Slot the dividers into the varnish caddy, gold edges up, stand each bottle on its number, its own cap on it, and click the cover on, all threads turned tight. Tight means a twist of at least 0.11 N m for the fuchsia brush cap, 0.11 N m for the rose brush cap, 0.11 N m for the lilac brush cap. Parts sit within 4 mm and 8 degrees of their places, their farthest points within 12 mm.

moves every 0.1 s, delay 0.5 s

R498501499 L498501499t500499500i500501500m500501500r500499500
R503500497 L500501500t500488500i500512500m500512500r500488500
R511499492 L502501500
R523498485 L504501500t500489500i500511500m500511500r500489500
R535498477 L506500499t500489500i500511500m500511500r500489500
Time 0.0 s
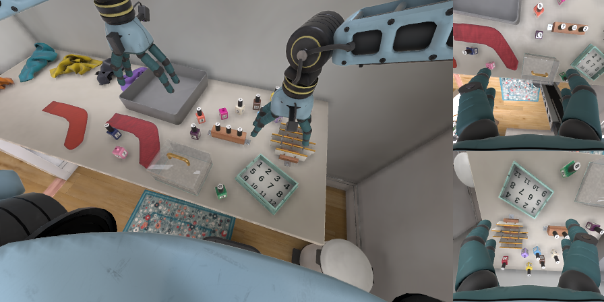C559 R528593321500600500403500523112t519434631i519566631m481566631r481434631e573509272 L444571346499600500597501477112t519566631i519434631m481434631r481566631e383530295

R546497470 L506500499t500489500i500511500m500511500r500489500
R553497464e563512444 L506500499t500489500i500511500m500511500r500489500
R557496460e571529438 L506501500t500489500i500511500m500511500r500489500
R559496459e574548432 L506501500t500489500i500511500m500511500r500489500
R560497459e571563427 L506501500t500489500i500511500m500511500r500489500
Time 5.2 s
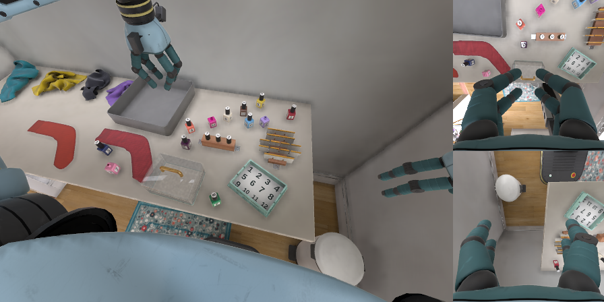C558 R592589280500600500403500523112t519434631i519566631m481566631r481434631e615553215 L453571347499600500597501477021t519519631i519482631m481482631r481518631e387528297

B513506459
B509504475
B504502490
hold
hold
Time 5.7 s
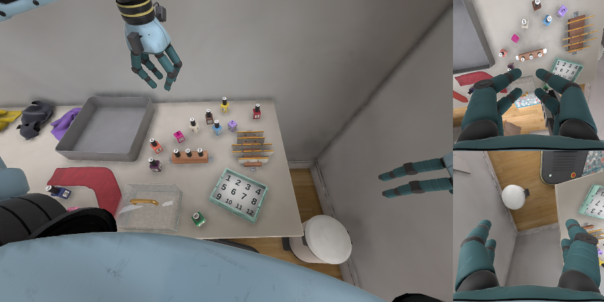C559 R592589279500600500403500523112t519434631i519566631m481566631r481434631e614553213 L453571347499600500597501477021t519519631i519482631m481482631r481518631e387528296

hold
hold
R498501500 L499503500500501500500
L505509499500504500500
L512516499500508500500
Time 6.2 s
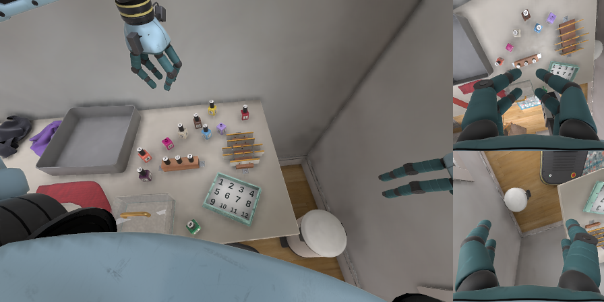C558 R592589279500600500403500523112t519434631i519566631m481566631r481434631e614553212 L453571347499600500597501477021t519519631i519482631m481482631r481518631e388528300

L523527499500514500500
L532537501500520499500
L541548502500525499500
L547554502500529499500
L550557501500531499500e557507533
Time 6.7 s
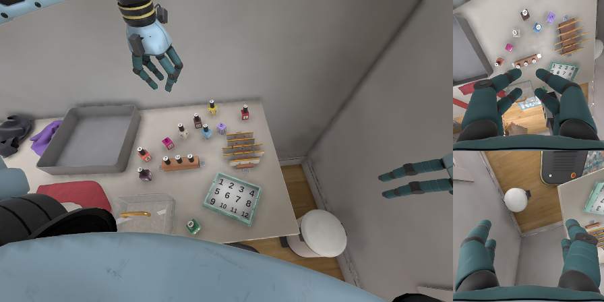C558 R592589279500600500403500523112t519434631i519566631m481566631r481434631e614553212 L454573347499600500597501475021t519519631i519482631m481482631r481518631e388528300

L552559500500532499500
L552559500501532499500
L552560500501532499500
L552560501501532498500
L552561501501533498500
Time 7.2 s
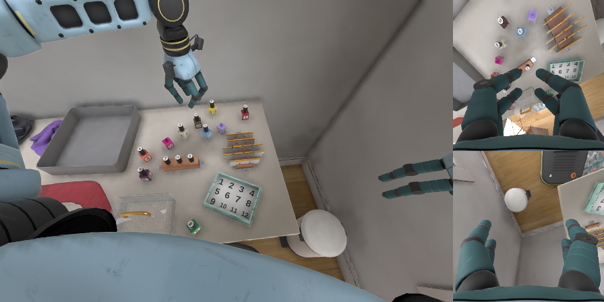C558 R592589279500600500403500523112t519434631i519566631m481566631r481434631e614553212 L468589348499600500585501448021t519519631i519482631m481482631r481518631e396531308

L550562500500533498500e572532512
L547563500501532499500
L539561500501529499500
L529556500501526499500
L517546499501519499500
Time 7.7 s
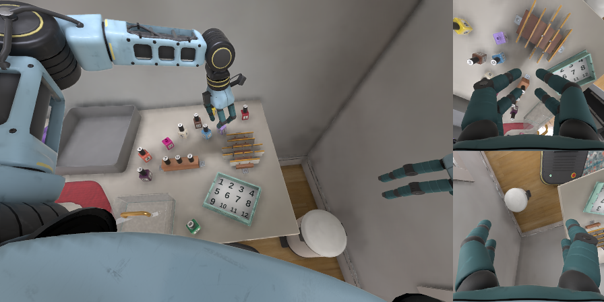C558 R592589279500600500403500523112t519434631i519566631m481566631r481434631e614553212 L489612348499600499555500416021t519519631i519482631m481482631r481518631e415538318

L508534499
L502521499501506499500
hold
hold
hold
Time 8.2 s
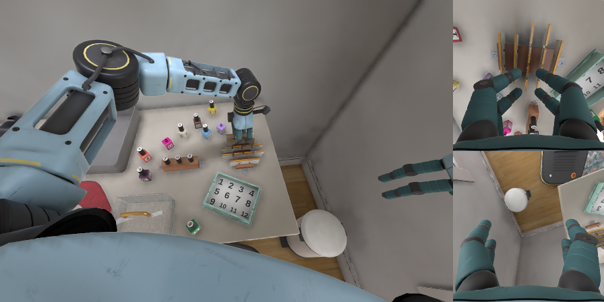C558 R592589279500600500403500523112t519434631i519566631m481566631r481434631e613553212 L506636349499600499518499402021t519519631i519482631m481482631r481519631e435552321

hold
hold
hold
L497517500t500495500i500504500m500504500r500496500
L497530500
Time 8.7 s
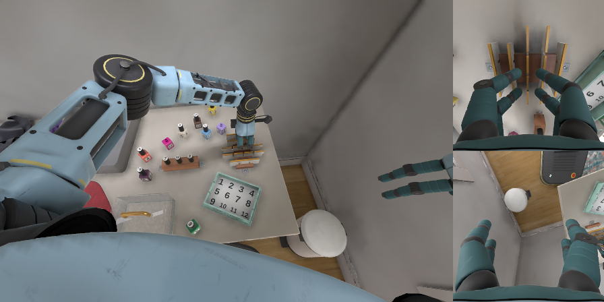C558 R592589279500600500403500523112t519434631i519566631m481566631r481434631e614553212 L508642349500600500510500401021t519519631i519482631m481482631r481519631e439558320

L497532500t500495500e528518493
L497523499t500495500i500504500m500504500r500496500
L498512499t500495500i500504500m500504500r500496500
Lt500495500i500504500m500504500r500496500
Lt500495500i500504500m500504500r500496500
Lt500495500i500504500m500504500r500496500
Lt500496500i500504500m500504500r500496500
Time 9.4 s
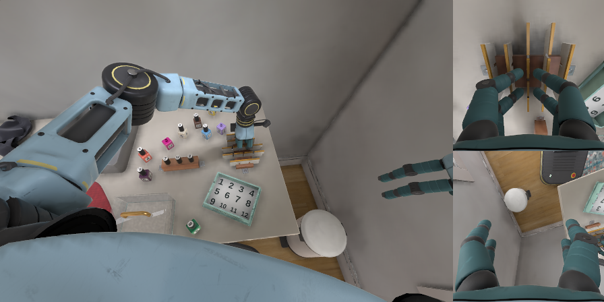C558 R592589279500600500403500523112t519434631i519566631m481566631r481434631e614553212 L508649349499600500510500401013t519514631i519485631m481485631r481515631e441562319

Lt500500499i500499500m500504500r500496500
L498499499t500501499m500499500r500496500
L498497499t500492497i500510496m500509496r500492497
L498489499t500480490i500528485m500526485r500476485
L497480498t500472482i500540471m500539470r500463470
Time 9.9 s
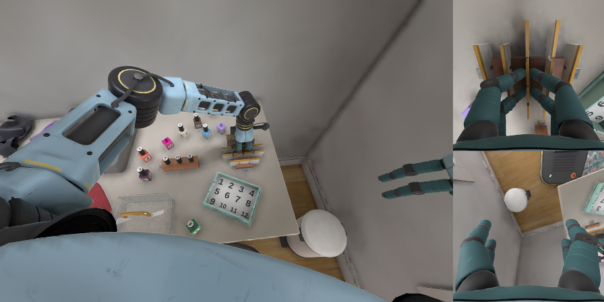C558 R592589279500600500403500523112t519434631i519566631m481566631r481434631e614553212 L508652349500600500510500401002t519507631i519489631m481490631r481510631e442563319

L496468493498503499500t500471479i500542466m500541466r500461466
L495461485496506499500i500541466r500462467
L492462468493510498500t500472480
L489468451490513498500e491479502
L486477439488515498500
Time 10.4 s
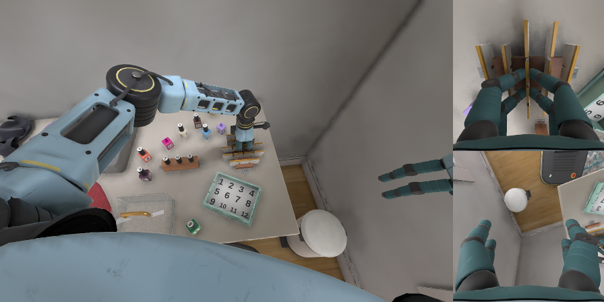C558 R592589279500600500403500523112t519434631i519566631m481566631r481434631e613553212 L508650349500600500510500400000t519505631i519491631m481492631r481506630e441562319

L485484432488517499500
L485489429487517499500
L485492428487517500500
L484496428487517500500e509501501
L484501429487517501500e515503501
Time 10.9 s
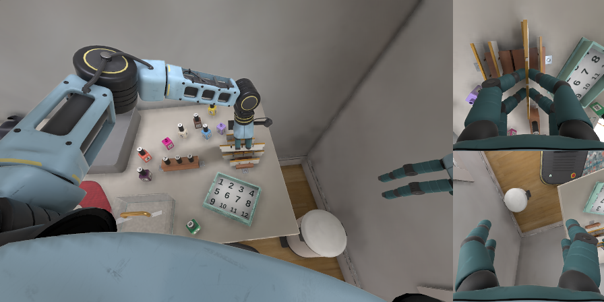C558 R592589279500600500403500523112t519434631i519566631m481566631r481434631e614553212 L506636338502600493499493400000t519504630i519491631m481492630r481506630e433554321

L486511438488516501500
L488520449489514502500
L492524467492510501500
L495523482
L496516493
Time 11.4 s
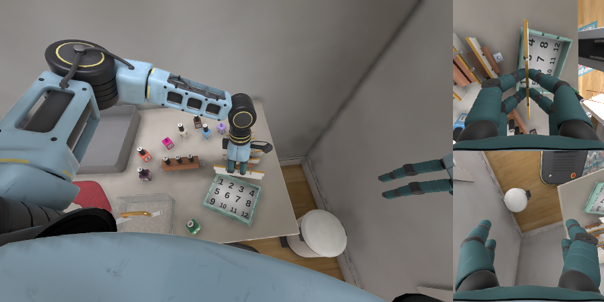C558 R592589279500600500403500523112t519434631i519566631m481566631r481434631e614553212 L501632311499597477476477405000t519504630i519491631m481492630r481506630e425552321

L497509497499501500500
hold
hold
hold
hold
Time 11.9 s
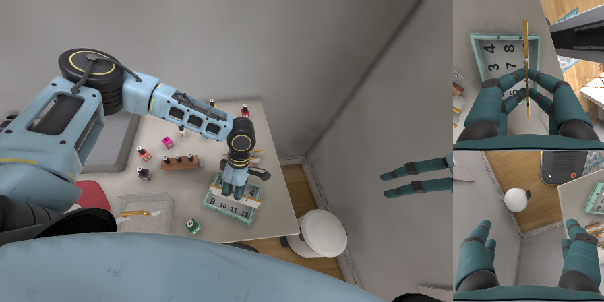C558 R592588279500600500403500523112t519434631i519566631m481566631r481434631e614553212 L498638295494594466463466413000t519504630i519491631m481492630r481506630e427555321

hold
L494505502500501499500
L490510502500503499500
L490513502
L492513502
L494510501
L494506502
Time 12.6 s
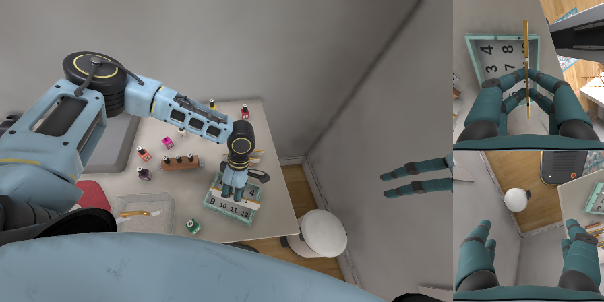C558 R592588279500600500403500523112t519434631i519566631m481566631r481434631e614553212 L498639294493594466463466414000t519504630i519491631m481492630r481506630e427557321

L495504502
L495503501501500502500
L497504500502500504500i500541465r500463468
L499506499502500505500
L500508499502500504500
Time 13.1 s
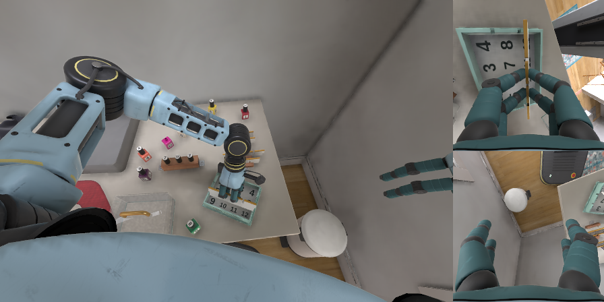C558 R592588279500600500403500523112t519434631i519566631m481566631r481434631e614553212 L496643295493594466460466415000t519504630i519491631m481492630r481506630e426559320

L499510499502500503500
L498508500501500502500
hold
hold
hold
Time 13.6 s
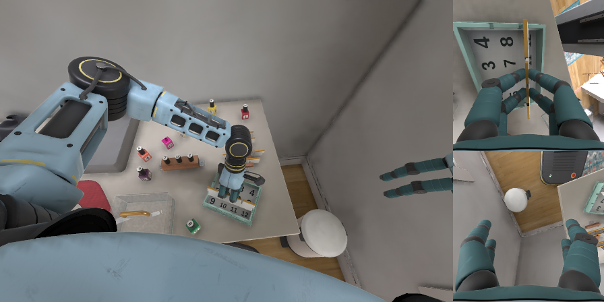C558 R592588279500600500403500523112t519434631i519566631m481566631r481434631e614553212 L495645295490594467461466414000t519504630i519491631m481492630r481506630e427559320

L498502500
hold
hold
hold
L498503499
L499504499
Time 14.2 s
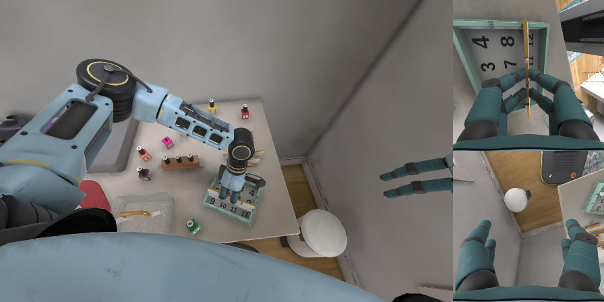C558 R592588279500600500403500523112t519434631i519566631m481566631r481434631e614553212 L495647295487594468462466414000t519504630i519491631m481492630r481506630e430560320

L499505499
L499505500
L499505501
L499504501
L499503501502500499500
L499503501505500498500
L498503499511500496500
L497503497516500493500
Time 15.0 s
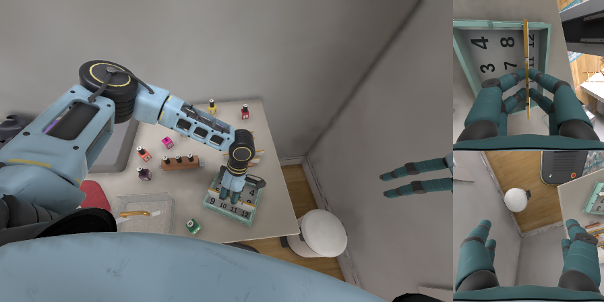C558 R592588279500600500403500523112t519434631i519566631m481566631r481434631e614553212 L495648295487594468462466414000t519504630i519491631m481492630r481506630e430561320

L496503496520500492500e518485501
L496504495520500491500e519486501
L496506496517500493500
L497507496513500494500
Li500541464m500539467r500463469
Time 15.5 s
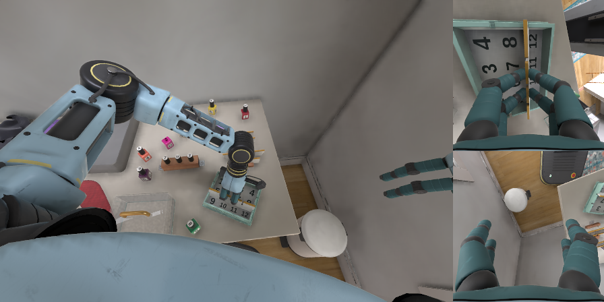C558 R592588279500600500403500523112t519434631i519566631m481566631r481434631e614553212 L496649295489595472462470413000t519504630i519491630m481493630r481506630e430560320

hold
hold
L498502499
hold
hold
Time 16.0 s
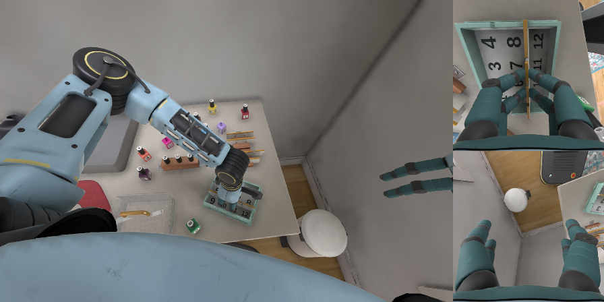C558 R592588279500600500403500523112t519434631i519566631m481566631r481434631e614553212 L495650294499600496460496408000t519504630i519491630m481492630r481506630e431555321

Lt500485491i500525485m500523486r500479487
Lt500501500i500501500m500500501r500499500
Lt500502500i500498500m500498500r500502500
Lt500504500i500496500m500496500r500504500
L498503500t500511500i500490500m500490500r500510500
Lt500512500i500489499m500489499r500512500
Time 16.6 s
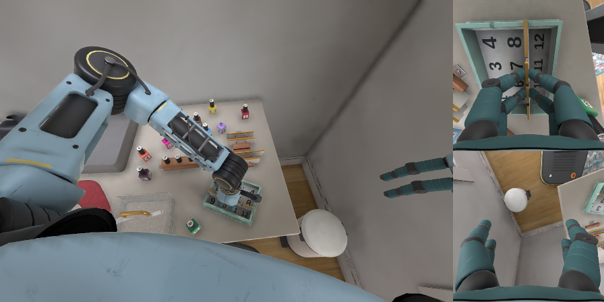C558 R592588279500600500403500523112t519434631i519566631m481566631r481434631e614553212 L495651294500600500460500408000t519504630i519491630m481492630r481506630e431555321

Lt500509500i500494500m500493500r500508500
Li500499500m500498500r500504500
hold
hold
L498496500
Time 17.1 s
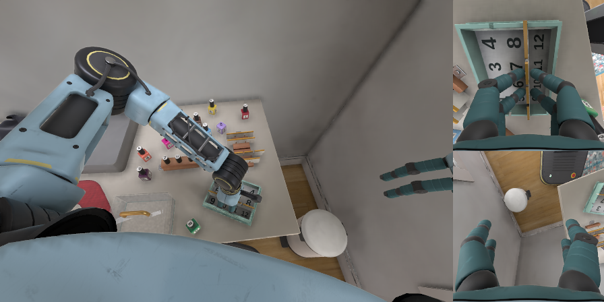C558 R592588279500600500403500523112t519434631i519566631m481566631r481434631e614553212 L495651294500600500460500408012t519513630i519485631m481486631r481513631e431555321

L498487500
L499477507500497500500
L502469518500492500500
L507467535501488500500e507483500
L513472550500484500500e512485500
L516479562500481500500
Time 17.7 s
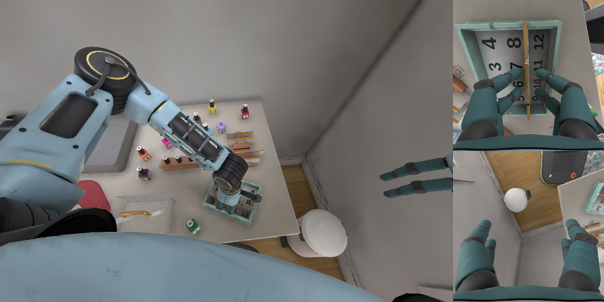C558 R592588279500600500403500523112t519434631i519566631m481566631r481434631e614553212 L495650294500600500460500408021t519519630i519481631m481482631r481518631e431555321

L518485568500480500500
L519490571501480500500
L519495572501480500500
L517504567501481500500e541513499
L514515557501482500500e543516497
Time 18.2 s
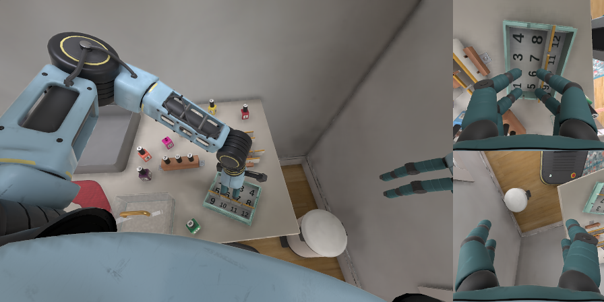C558 R592588279500600500403500523112t519434631i519566631m481566631r481434631e614553212 L498639305500600500473500404021t519519630i519481631m481482631r481519631e427549321

L510522542501486500500
L505524524
L501520511
L499513503502498499500
hold
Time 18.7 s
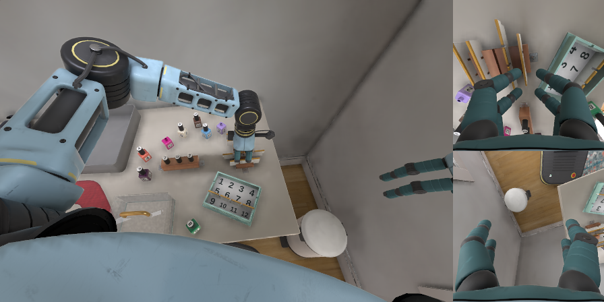C558 R592588279500600500403500523112t519434631i519566631m481566631r481434631e614553212 L506636333500600499500499400021t519519630i519481631m481482631r481519631e431551321

hold
L498502499500500500500
hold
hold
hold
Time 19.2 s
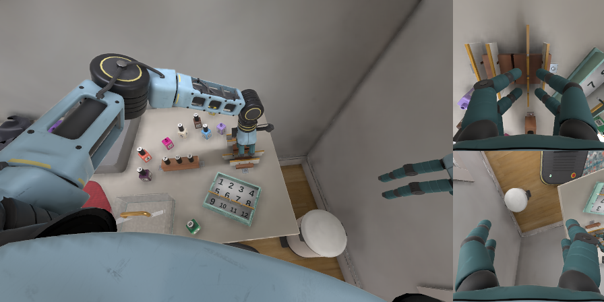C558 R592589279500600500403500523112t519434631i519566631m481566631r481434631e613553212 L509644341500600500510500401021t519519630i519481631m481482631r481519631e438558320

L497512499t500497500i500504500m500505500r500496500
L497522499
L497523499t500497500i500504500
L498517500t500497500i500504500m500505500r500496500
L498510500t500497500i500504500m500505500
Lt500497500i500504500r500496500
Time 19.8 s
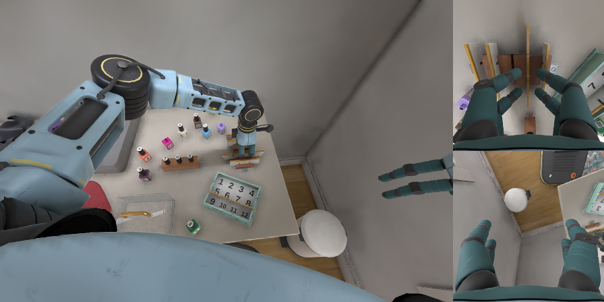C558 R592589279500600500403500523112t519434631i519566631m481566631r481434631e613553212 L509645341500600500510500401021t519519630i519481631m481482631r481519631e438558320

Lt500497500i500504500m500505500r500496500
Lt500497500i500504500m500505500
Lt500497500i500504500m500505500r500496500
Lt500497501i500505500m500499500r500501500
L498500499t500497501m500499500r500501500
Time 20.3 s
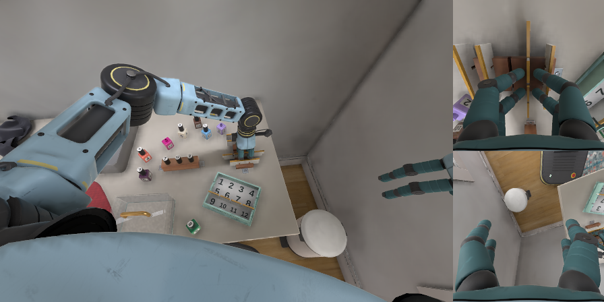C558 R592589279500600500403500523112t519434631i519566631m481566631r481434631e613553212 L509651341500600500510500401011t519514630i519487631m481488631r481513631e439562319

L498497499t500496499i500507497m500509496r500492497
L497490499t500485491i500524485m500527484r500474486
L497480498t500475483i500537470m500539470r500462472
L497469494498504499500t500473481i500540465m500541465r500460467
L496461488495508498500i500539466e505478502
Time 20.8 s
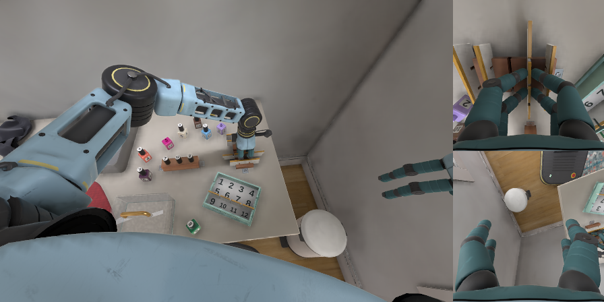C558 R592589279500600500403500523112t519434631i519566631m481566631r481434631e614553212 L509652341500600500510500401002t519510631i519492631m481492632r481510631e439562319

L493461474491513498500i500538467e501481502
L490466460488517498500m500539466e497484501
L488475448486519498500
L487482442485520499500
L486490438485521500500
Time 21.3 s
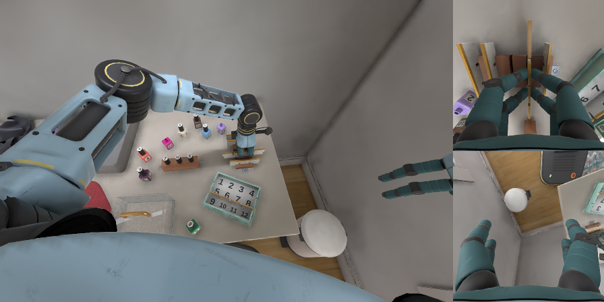C558 R592589279500600500403500523112t519434631i519566631m481566631r481434631e613553212 L508646340500600499510499400000t519508629i519495630m481495630r481508630e437559320

L487497439485521500500
L488508446486519501500e519510500
L490518457487517501500
L492523472490512501500
L495523485494507501500
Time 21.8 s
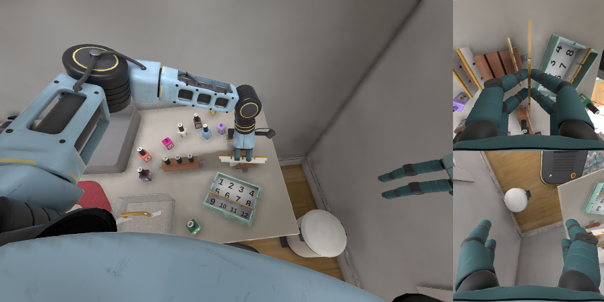C558 R592589279500600500403500523112t519434631i519566631m481566631r481434631e614553212 L506634325501599485488485402000t519508629i519495630m481495630r481508630e429554321

L497516494
hold
L498504499
hold
hold
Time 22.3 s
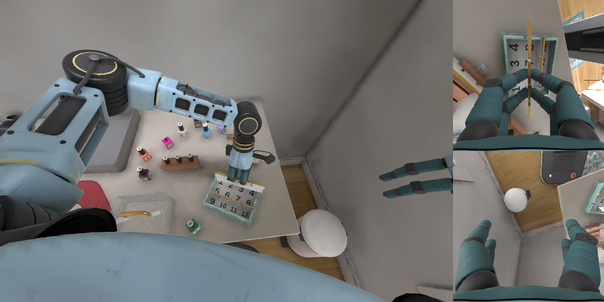C558 R592588279500600500403500523112t519434631i519566631m481566631r481434631e614553212 L502635305495595468465468412000t519508629i519495630m481495630r481508630e429556321

hold
hold
L494505502500501500500
L492510504500502501500
L492513504
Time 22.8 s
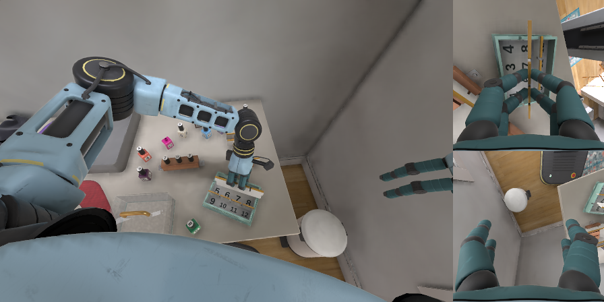C558 R592588279500600500403500523112t519434631i519566631m481566631r481434631e614553212 L502639304493594466463466414000t519508629i519495630m481495630r481508630e430559320

L494513503
L494510502
L494506501
L494504501501500500500
L495503501501500501500
L497504500502500503500
L499506500503500505500
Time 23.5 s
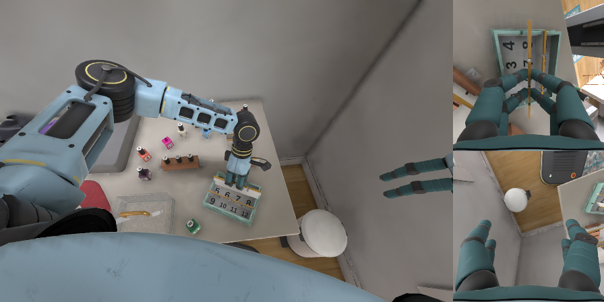C558 R592588279500600500403500523112t519434631i519566631m481566631r481434631e614553212 L500642305492594466462465414000t519508629i519495630m481495630r481508630e430560320

L500508499502500505500
L499510499502500504500
hold
L498506499
hold
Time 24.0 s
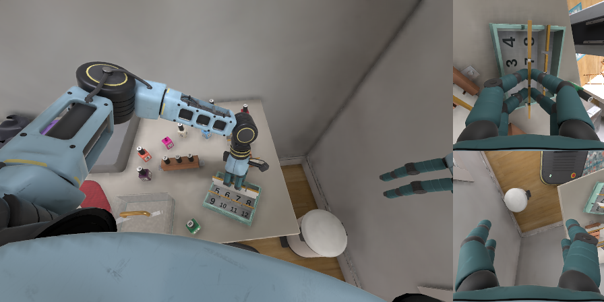C558 R592588279500600500403500523112t519434631i519566631m481566631r481434631e614553212 L499644305491594467462466414000t519508629i519495630m481495630r481508630e430561320

Lt500475484
hold
hold
L498502499
L499504499
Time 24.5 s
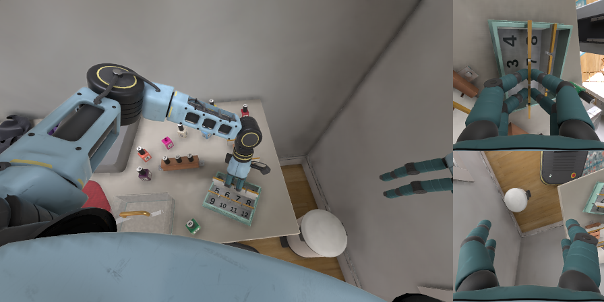C558 R592588279500600500403500523112t519434631i519566631m481566631r481434631e614553212 L499647305486594469464466413000t519508629i519495630m481495630r481508630e433562320

L499505499
L499506499
L499505500
L499504501
L499503501502500499500
L499502501504500498500
L498502499511500496500
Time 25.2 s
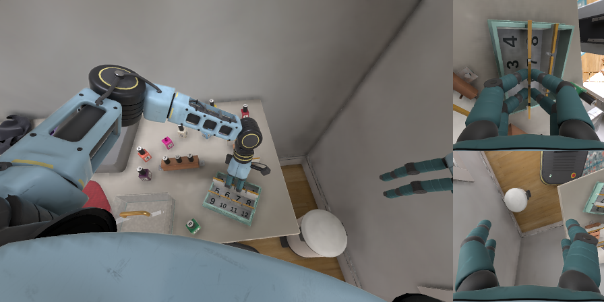C558 R592588279500600500403500523112t519434631i519566631m481566631r481434631e614553212 L500648305486594469464466413000t519508629i519495630m481495630r481508630e434563320

L497502497516500493500e511486501
L496503496520500492500
L496504495520500491500
L496506496517500492500
L497506496513500494500
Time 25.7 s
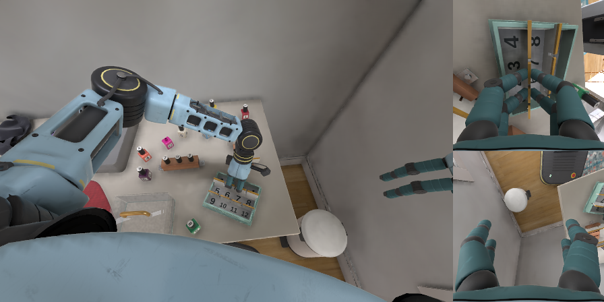C558 R592588279500600500403500523112t519434631i519566631m481566631r481434631e614553212 L500649305487595470464467413000t519508629i519495630m481495630r481508630e434563320

hold
L498504498504500498500
hold
hold
hold
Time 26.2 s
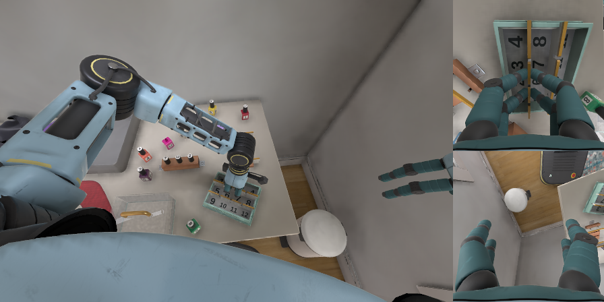C558 R592589279500600500403500523112t519434631i519566631m481566631r481434631e614553212 L499651305496600494462492408000t519508629i519494630m481495630r481508630e432558321

hold
Lt500487493i500523486m500523486r500477487
Lt500499500i500499500m500499500r500500501
Lt500502500i500498500m500498500r500502500
Lt500504500i500496500m500496500r500504500
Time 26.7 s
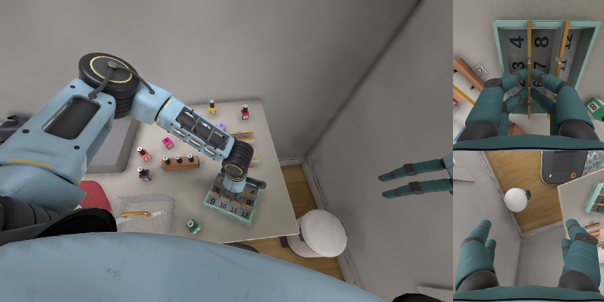C558 R592589279500600500403500523112t519434631i519566631m481566631r481434631e614553212 L499652304499600501462500408000t519508629i519494630m481495630r481508630e432558321

Lt500509501i500490500m500489500r500508500
Lt500511501i500489500m500488500r500510500
Lt500506501i500492500m500491500r500507500
Li500496500m500496500r500503500
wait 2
L498497501
